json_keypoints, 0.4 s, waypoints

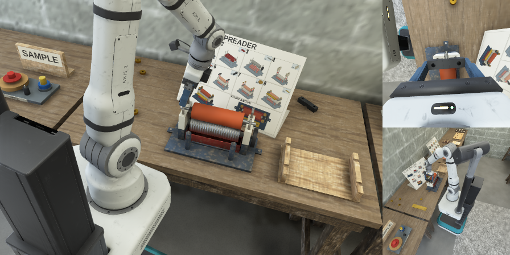R 415 -40 181, -3 22 -97, 99 14 0, 87. Base. Camera -356 -367 794, 69 27 -67, 42 -91 6
{"arm": {"points": [418.1, -66.6, 297.7, 361.5, -47.4, 180.6, 467.8, -32.2, 180.9]}, "base": [0.0, 0.0, 0.000]}

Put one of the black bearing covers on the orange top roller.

{"arm": {"points": [418.2, -66.0, 280.6, 366.9, -46.3, 163.5, 462.6, -32.7, 163.8]}, "base": [0.9, 0.0, 0.000]}
